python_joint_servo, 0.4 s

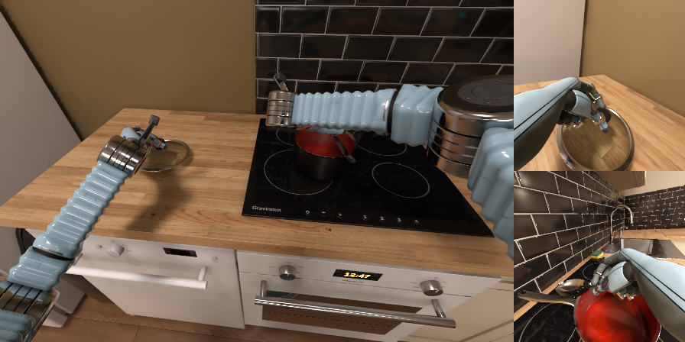R joints 96 31 -91 72 -141 94 -20, 726 -126 132, 68 14 -72, 25 -97 5, 1, tips 16 78 126, 25 96 127, 7 95 127, -9 62 59, -22 62 52. L joints 26 41 -5 100 3 -66 101, 664 377 64, 65 -38 -66, -51 -86 0, 34, tips 15 -61 127, 26 -113 127, 7 -111 127, -10 -62 60, -22 -62 51. Torso joints 396. Camera 130 10 446, 75 8 -66, 11 -99 0
right.servo_j([1.669, 0.547, -1.594, 1.265, -2.467, 1.643, -0.343])
right.gripper.move(0.001)
right.move_thumb(0.016, 0.078, 0.126)
right.move_index(0.025, 0.096, 0.127)
right.move_middle(0.007, 0.095, 0.127)
right.move_ring(-0.009, 0.062, 0.059)
right.move_little(-0.022, 0.062, 0.052)
left.servo_j([0.460, 0.717, -0.081, 1.742, 0.045, -1.152, 1.771])
left.gripper.move(0.034)
left.move_thumb(0.015, -0.061, 0.127)
left.move_index(0.026, -0.113, 0.127)
left.move_middle(0.007, -0.111, 0.127)
left.move_ring(-0.010, -0.062, 0.060)
left.move_little(-0.022, -0.062, 0.051)
torso.move(0.396)

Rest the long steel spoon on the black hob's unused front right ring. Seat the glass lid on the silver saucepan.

right.servo_j([1.732, 0.760, -1.588, 1.486, -2.462, 1.654, -0.326])
right.gripper.move(0.000)
right.move_thumb(0.017, 0.084, 0.124)
right.move_index(0.024, 0.092, 0.126)
right.move_middle(0.006, 0.092, 0.126)
right.move_ring(-0.010, 0.065, 0.058)
right.move_little(-0.021, 0.063, 0.051)
left.servo_j([0.591, 0.736, -0.077, 1.846, 0.131, -1.346, 1.701])
left.gripper.move(0.019)
left.move_thumb(0.017, -0.067, 0.127)
left.move_index(0.025, -0.108, 0.127)
left.move_middle(0.007, -0.106, 0.126)
left.move_ring(-0.010, -0.065, 0.058)
left.move_little(-0.021, -0.062, 0.051)
